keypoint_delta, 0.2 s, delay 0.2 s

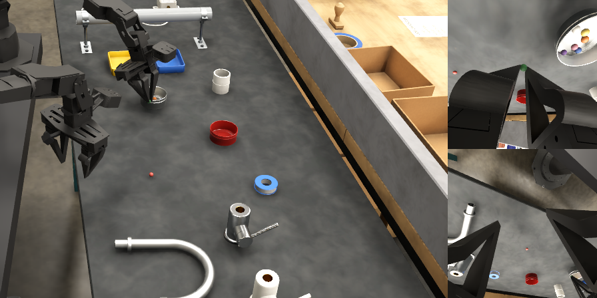R -219 846 1020, 0 100 1, -80 0 61, 66. L -103 908 1380, 31 93 -19, 52 1 85, 8. Camera 977, 6 61 79, 100 -9 0

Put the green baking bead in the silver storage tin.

R500500500496501503504501497 L516511565496501508506501513
